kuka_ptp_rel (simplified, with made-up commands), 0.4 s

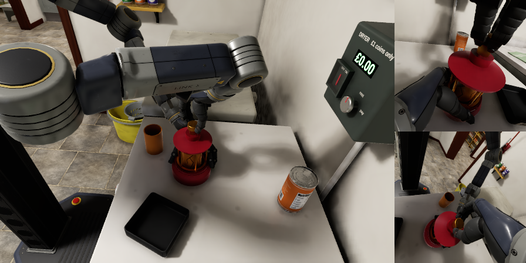R joints 7 79 -78 34 110 -95 -102, 551 -35 181, 0 0 -100, -62 78 0, 23, tips 16 28 124, 23 66 125, 6 66 124, -10 43 56, -22 42 51. L joints 32 54 -109 66 38 -2 86, 551 -29 33, -3 -77 -64, -100 4 0, 96, tips 15 13 123, 22 -105 124, 4 -109 124, -12 -107 121, -28 -102 103. Torso joints 693. Base. Camera 565 -485 556, -1 75 -66, 100 5 5

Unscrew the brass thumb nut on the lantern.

R: PTP_REL {A1 -5.04, A2 1.48, A3 -1.90, A4 -7.95, A5 0.55, A6 -4.89, A7 -9.60}
R: GRIP(24.2)
R: SET_thumb({thumb_x 0.3, thumb_y -19.2, thumb_z 5.1})
R: SET_index({index_x 1.2, index_y 9.8, index_z 2.2})
R: SET_middle({middle_x 0.0, middle_y 8.0, middle_z 2.3})
L: PTP_REL {A1 0.05, A2 -0.06, A3 0.08, A4 0.11, A5 -0.08, A6 -0.12, A7 -0.05}
L: GRIP(90.5)
